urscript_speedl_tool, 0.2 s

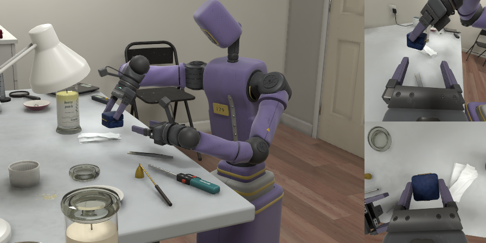R -215 453 1614, -47 81 -34, -59 0 81, 54. L -109 478 1562, -76 1 64, 64 0 76, 68. Camera 575, 0 28 96, 100 -2 0

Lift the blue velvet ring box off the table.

speedl(in_tool([-0.088, -0.161, -0.092, 0.41, 0.00, -0.55]), a=5) # right
rq_move(91) # right
speedl(in_tool([0.000, 0.000, 0.000, 0.00, 0.00, 0.00]), a=5) # left
rq_move(0) # left
